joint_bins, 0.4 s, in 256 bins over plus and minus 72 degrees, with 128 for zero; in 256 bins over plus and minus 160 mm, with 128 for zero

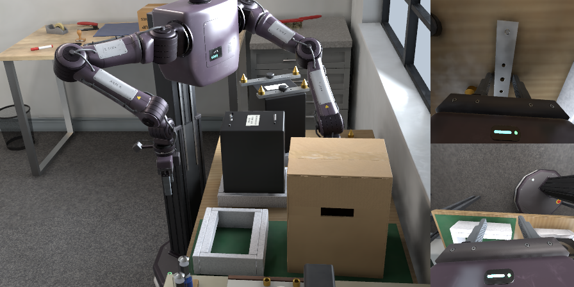R joints 79 113 -121 137 -56 -25 -115, 180 -369 890, 0 1 -100, -63 77 0, 70. L joints 69 6 -127 47 -46 8 79, 520 110 714, 0 0 -100, -89 -46 0, 46. Torso joints 809. Base. Camera 1279 -1405 1790, -58 68 -45, 78 62 -7

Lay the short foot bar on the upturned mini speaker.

128 128 128 128 128 128 128 163 128 128 128 128 128 128 128 15 128 128 128 128
